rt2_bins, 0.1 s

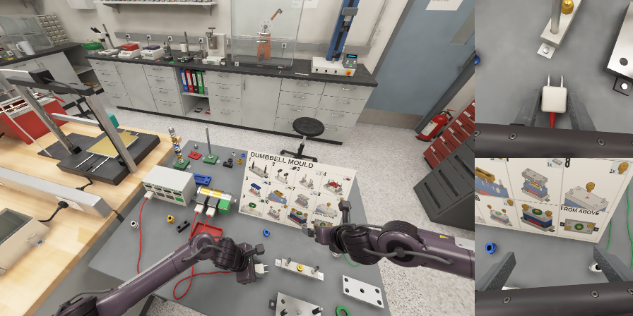R 385 -328 151, 54 -7 -84, -13 -99 0, 110. L 325 -106 16, -2 -56 -83, -100 3 0, 39. Base. Camera 136 -10 757, 73 -7 -68, -10 -100 0

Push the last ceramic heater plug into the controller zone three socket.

0 128 128 128 128 128 128 0 128 128 128 128 128 129 255 128 128 128
